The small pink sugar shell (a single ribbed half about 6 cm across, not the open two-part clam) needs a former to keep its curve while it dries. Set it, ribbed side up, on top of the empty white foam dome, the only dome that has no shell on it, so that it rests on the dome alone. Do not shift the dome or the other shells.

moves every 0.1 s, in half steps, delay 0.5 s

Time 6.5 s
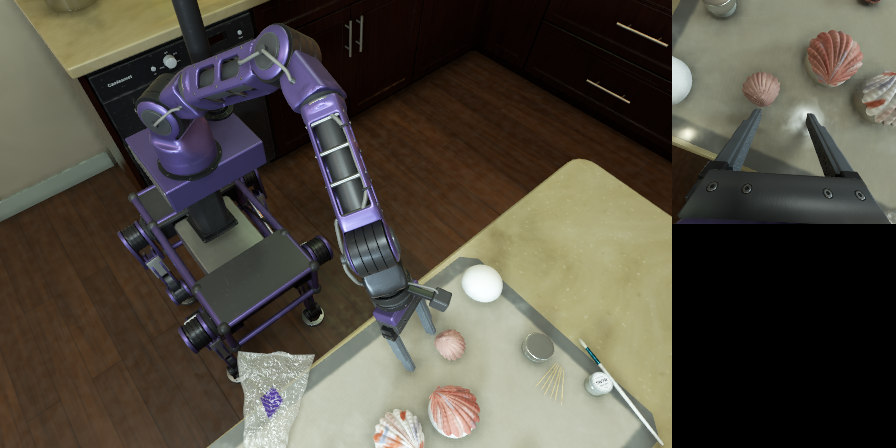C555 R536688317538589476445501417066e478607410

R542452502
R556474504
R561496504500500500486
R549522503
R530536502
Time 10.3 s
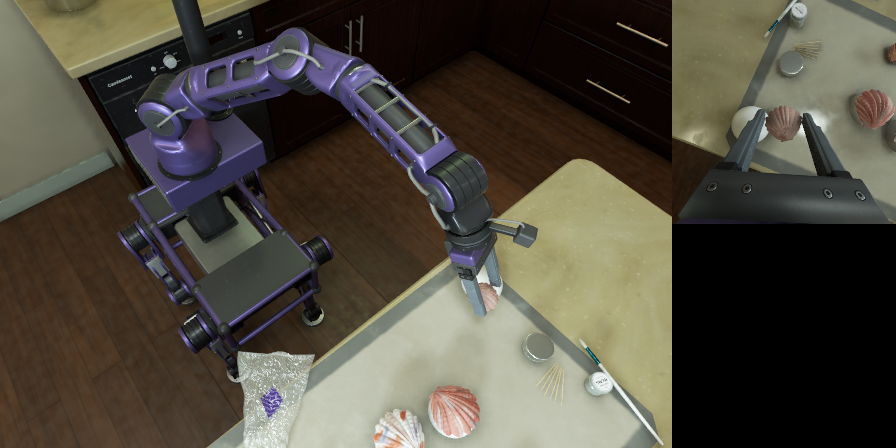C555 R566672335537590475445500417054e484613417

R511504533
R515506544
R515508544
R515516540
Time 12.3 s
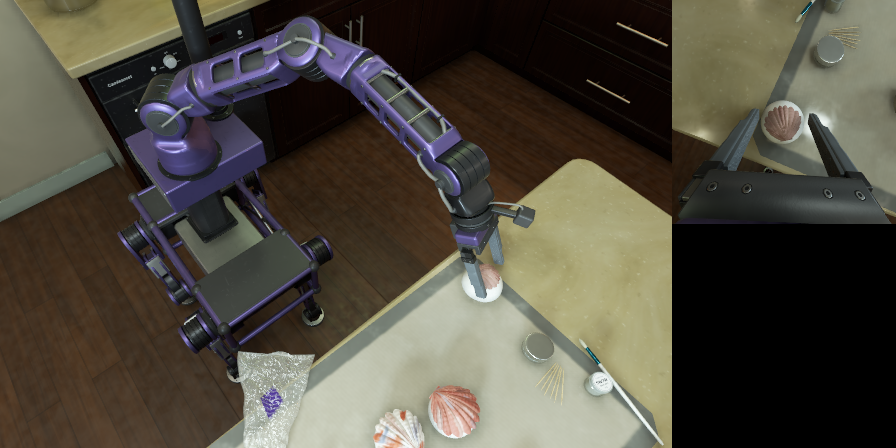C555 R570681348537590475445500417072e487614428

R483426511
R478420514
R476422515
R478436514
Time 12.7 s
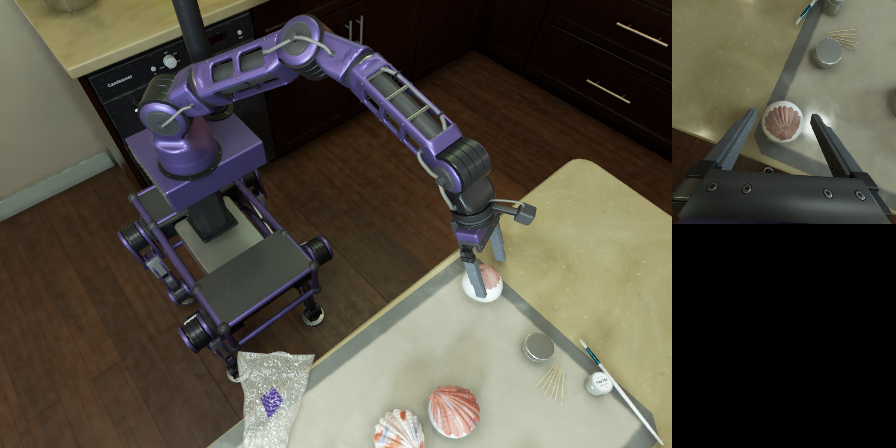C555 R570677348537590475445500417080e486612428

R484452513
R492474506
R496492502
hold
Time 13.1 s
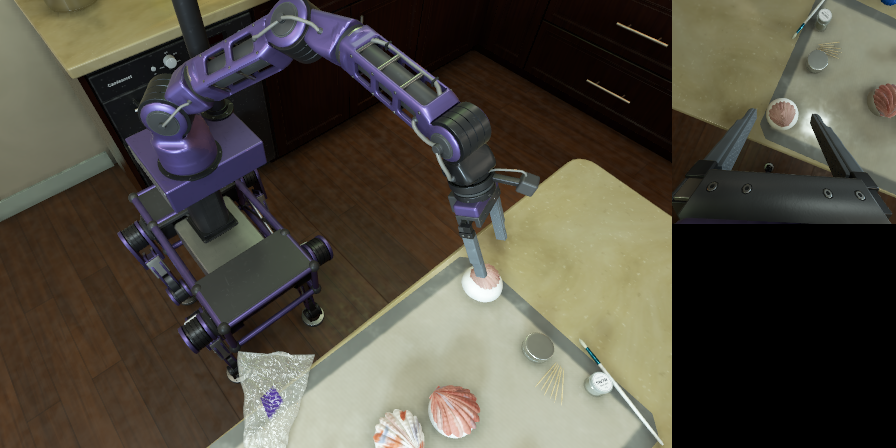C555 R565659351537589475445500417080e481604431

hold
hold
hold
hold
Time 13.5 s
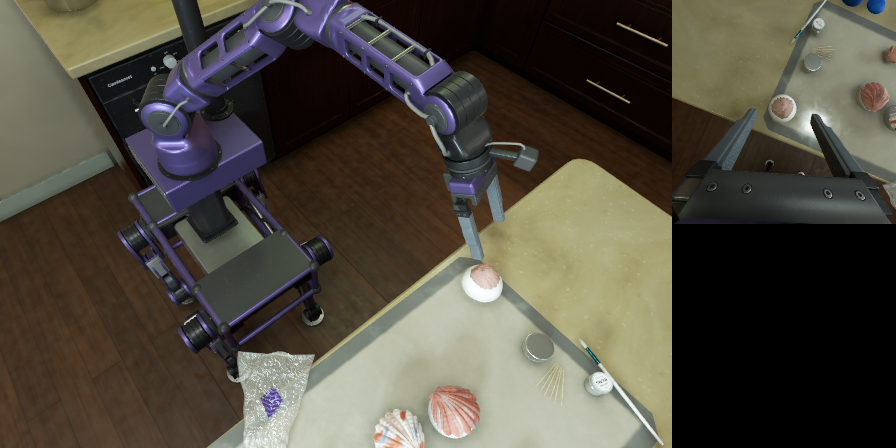C555 R563654352537589475445500417080e479600432

hold
hold
hold
hold
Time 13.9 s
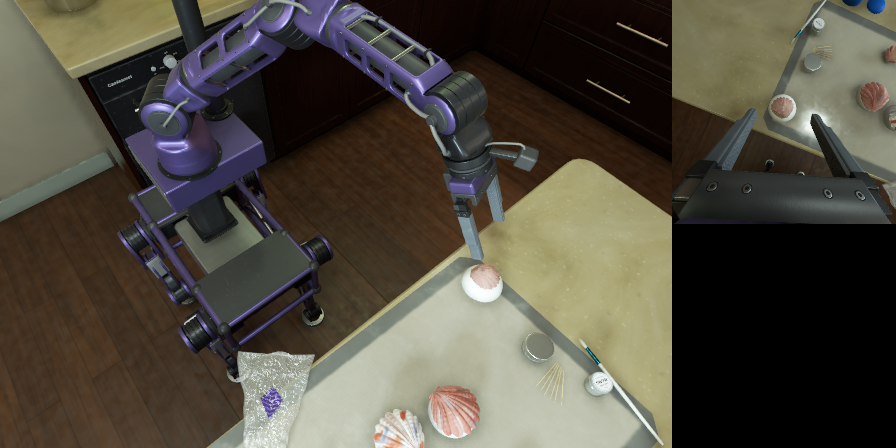C555 R563654352537589475445500417080e479600432

hold
hold
hold
hold
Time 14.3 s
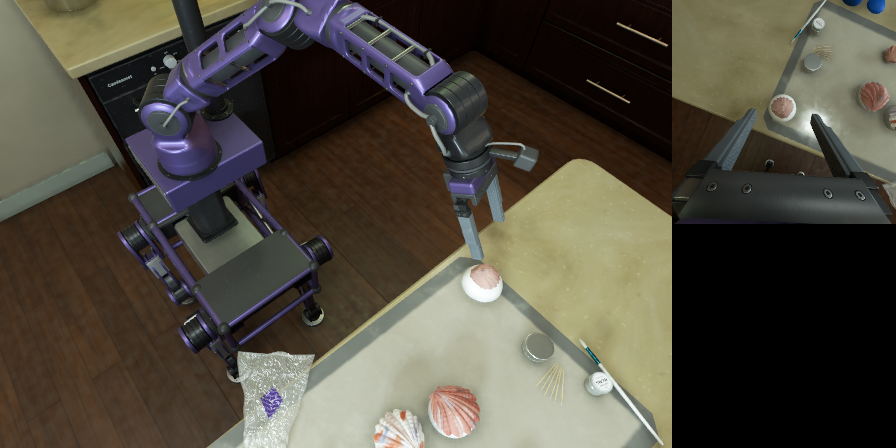C555 R563654352537589475445500417080e479600432

done
